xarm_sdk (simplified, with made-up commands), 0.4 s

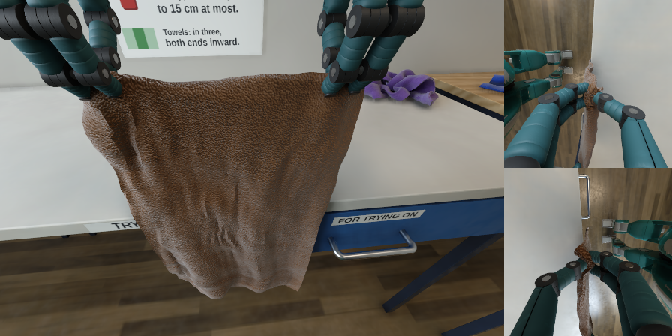R 377 -108 999, -10 0 -100, -100 -1 10, 0, tips 0 -8 146, 12 6 146, -12 7 147. L 383 103 1001, -8 0 -100, 100 0 -8, 0, tips 0 11 146, 12 -5 147, -12 -6 146. Base. Head -6 40. Camera 193 -8 1052, 76 -8 -64, -10 -100 0
right.set_servo_cartesian([376.6, -107.6, 999.3, 174.5, -0.1, -89.3])
right.set_gripper_position(0)
right.move_thumb(0.0, -7.8, 146.0)
right.move_index(11.5, 6.3, 146.0)
right.move_middle(-11.5, 7.3, 146.9)
left.set_servo_cartesian([382.9, 103.0, 1000.7, -175.2, -0.2, 89.9])
left.set_gripper_position(0)
left.move_thumb(0.0, 11.5, 145.6)
left.move_index(11.5, -5.1, 146.8)
left.move_middle(-11.5, -5.6, 145.7)
base.move(0.0, 0.0, 0.0)
head.move(-5.7, 40.2)

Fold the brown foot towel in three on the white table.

right.set_servo_cartesian([447.1, -107.1, 972.3, 175.3, -0.3, -89.4])
right.move_thumb(0.0, 18.0, 130.7)
right.move_index(11.5, -10.9, 136.7)
right.move_middle(-11.5, -12.9, 137.0)
left.set_servo_cartesian([453.4, 103.5, 973.4, -175.9, -0.2, 89.9])
left.move_thumb(0.0, -13.7, 131.5)
left.move_index(11.5, 13.8, 136.5)
left.move_middle(-11.5, 11.4, 136.6)
base.move(0.1, -0.1, 0.0)
